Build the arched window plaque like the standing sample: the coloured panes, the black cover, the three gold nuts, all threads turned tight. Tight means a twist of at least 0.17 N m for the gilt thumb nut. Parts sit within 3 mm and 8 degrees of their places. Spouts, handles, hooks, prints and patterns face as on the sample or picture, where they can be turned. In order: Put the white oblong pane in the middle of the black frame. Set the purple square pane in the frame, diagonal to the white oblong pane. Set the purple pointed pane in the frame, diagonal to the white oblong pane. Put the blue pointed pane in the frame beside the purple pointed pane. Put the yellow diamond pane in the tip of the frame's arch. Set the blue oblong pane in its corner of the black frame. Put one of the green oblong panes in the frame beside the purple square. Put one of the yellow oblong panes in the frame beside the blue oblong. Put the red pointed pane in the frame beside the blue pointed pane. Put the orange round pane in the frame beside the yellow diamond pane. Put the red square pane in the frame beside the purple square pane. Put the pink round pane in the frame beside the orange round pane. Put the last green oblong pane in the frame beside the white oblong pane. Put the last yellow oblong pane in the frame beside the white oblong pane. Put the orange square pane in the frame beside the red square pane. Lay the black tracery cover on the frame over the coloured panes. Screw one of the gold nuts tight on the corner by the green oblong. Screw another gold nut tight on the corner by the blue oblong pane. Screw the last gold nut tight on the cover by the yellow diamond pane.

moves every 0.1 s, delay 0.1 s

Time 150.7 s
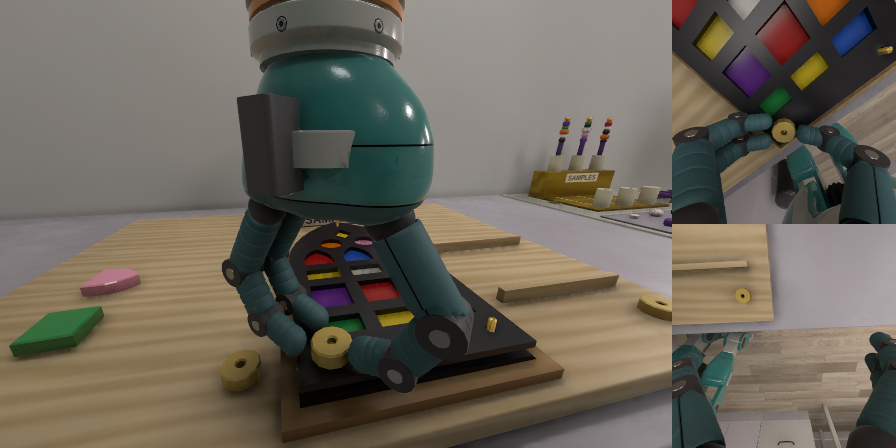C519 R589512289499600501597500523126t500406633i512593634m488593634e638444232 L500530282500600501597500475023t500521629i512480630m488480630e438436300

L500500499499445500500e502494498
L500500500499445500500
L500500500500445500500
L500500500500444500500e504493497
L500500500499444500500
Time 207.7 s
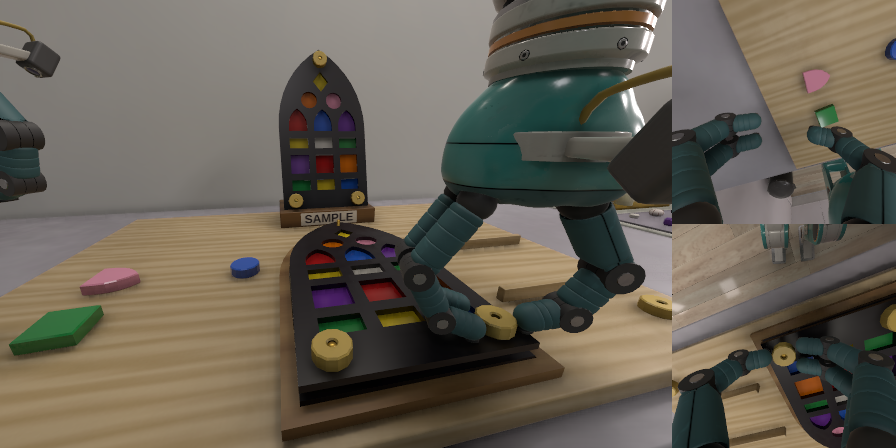C519 R527529286499600500400499506024t500479630i512520631m488520631e601455289 L430511300499600499598501481044t500531629i512470630m488470631e373440255

hold
R500500501500502500500t500505500i500495500m500495500
R501500501500504500500
R500500500500508500500t500500499i500495500m500495500
R499500500500513500500m500495500
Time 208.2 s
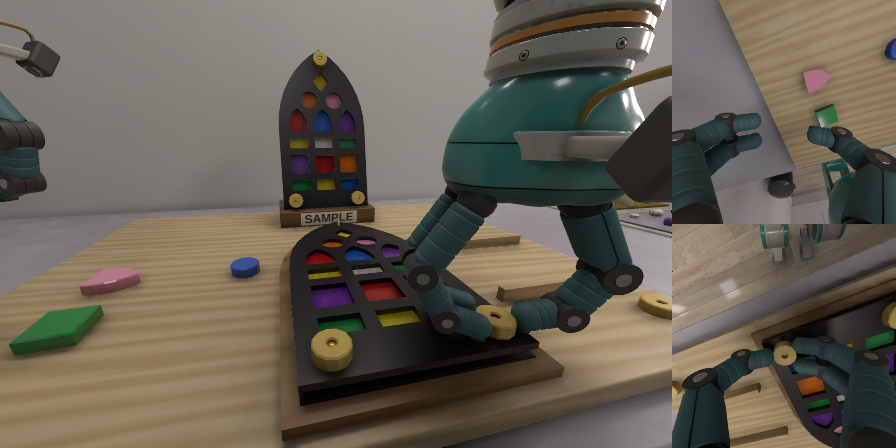C519 R527529287499600500401499516018t500481630i512515631m488516631e601455289 L430511300499600499598501481044t500531629i512470630m488470631e373440255

R500500500500524500500t500501499i500499499m500499499
R500500500500535500500t500505498i500498498m500498498
R500500500500545500500t500507497i500496497m500497497e499497500
R500500500500552500500t500504498i500497498m500498498
R500500500500556500500i500496498m500498499
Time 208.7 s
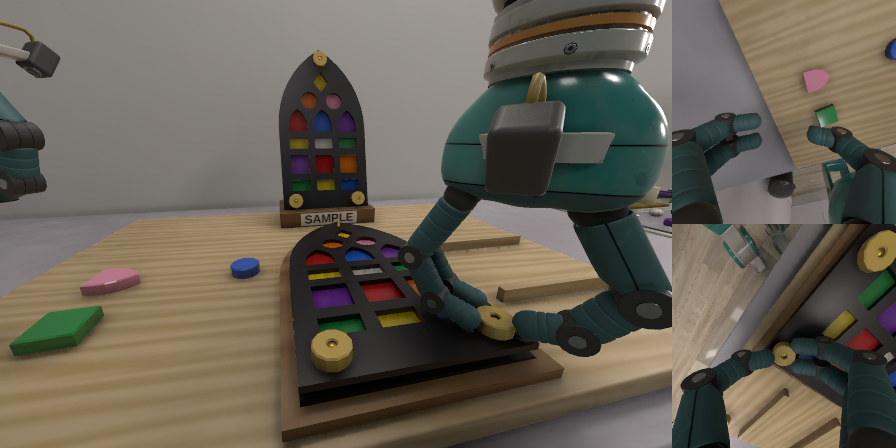C519 R527530286499600501440499580015t500482629i512515630m488514630e601455289 L430512300499600499598501481044t500531629i512470630m488470631e373440255

R500500500500556500500t500504498m500497499e500499500
R500500500500556500500i500495498
R500500500500556500500t500505498
R500500500500556500500t500506497i500494497m500495498e501498500
R500500500500556500500
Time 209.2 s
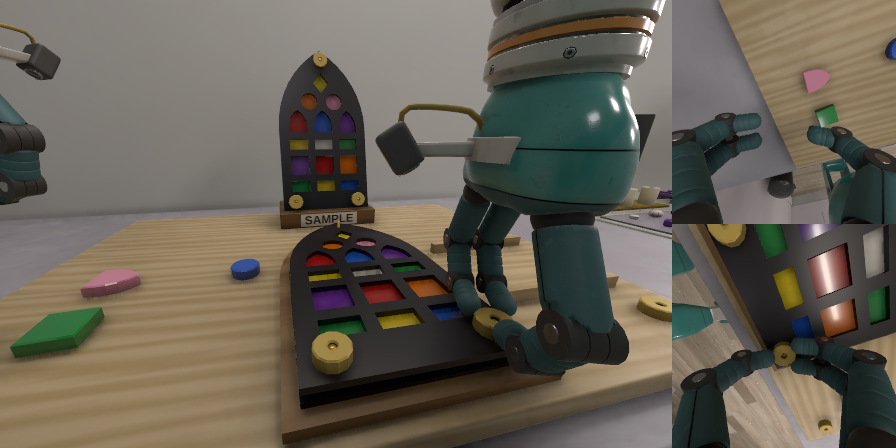C519 R527530286499600500539500592015t500482629i512515630m488514630e601455289 L430512300499600499598501481044t500531629i512470630m488470631e373440255

R500500500500556500500
R500500500500556500500
R500500500500556500500e500498500
R500500501500556500500
R500500501500556500500
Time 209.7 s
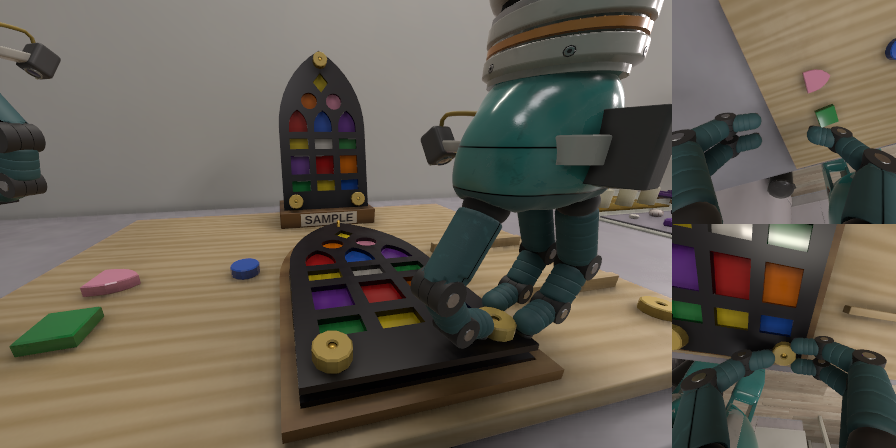C519 R527530287500600500599500512015t500482629i512515630m488514630e601455289 L430512300499600499598501481044t500531629i512470630m488470631e373440255

R500500500500556500500e500499500
R500500500500556500500
R500500500501556500500
R500500500501556500500e500499500
R500500500500556500500
